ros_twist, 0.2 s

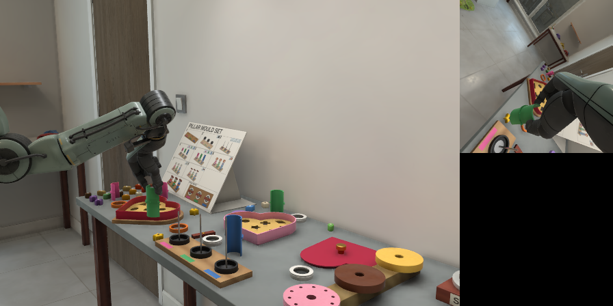R 467 -337 967, 27 -14 -95, 48 87 1, 23, tips 19 26 149, 20 84 150, 8 53 80, -13 50 71. Base. Camera -550 -895 1262, 94 30 -17, 31 -95 -1

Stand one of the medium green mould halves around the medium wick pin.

twist: {linear: {x: -0.067, y: -0.053, z: -0.016}, angular: {x: 0.00, y: 0.00, z: 0.00}}
gripper: {position: 0.008}
thumb: {thumb_x: 0.000, thumb_y: 0.000, thumb_z: 0.000}
index: {index_x: 0.000, index_y: 0.000, index_z: 0.000}
middle: {middle_x: 0.000, middle_y: 0.000, middle_z: 0.000}
ring: {ring_x: 0.000, ring_y: 0.000, ring_z: 0.000}
cmd_vel: {linear: {x: 0.000, y: 0.000}, angular: {z: 0.00}}
